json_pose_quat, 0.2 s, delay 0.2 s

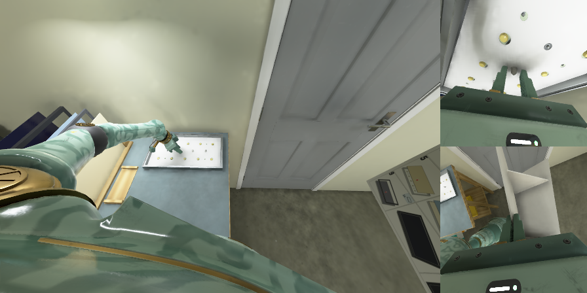R 324 -463 457, 39 19 -90, 26 -96 -9, 3. L 479 442 11, 27 -22 -94, 63 77 0, 28. Base. Head 22 51. Camera 88 28 680, 58 24 -78, 37 -93 0
{"right": {"position": [0.324, -0.463, 0.457], "rotation": [0.072, -0.968, -0.116, -0.210], "gripper": 0.003}, "left": {"position": [0.479, 0.442, 0.011], "rotation": [0.165, 0.331, 0.927, -0.058], "gripper": 0.028}, "base": [0.000, 0.000, 0.000], "head": [0.384, 0.892]}

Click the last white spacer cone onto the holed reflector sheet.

{"right": {"position": [0.323, -0.463, 0.458], "rotation": [0.071, -0.968, -0.116, -0.210], "gripper": 0.000}, "left": {"position": [0.469, 0.446, 0.072], "rotation": [0.166, 0.321, 0.931, -0.055], "gripper": 0.031}}
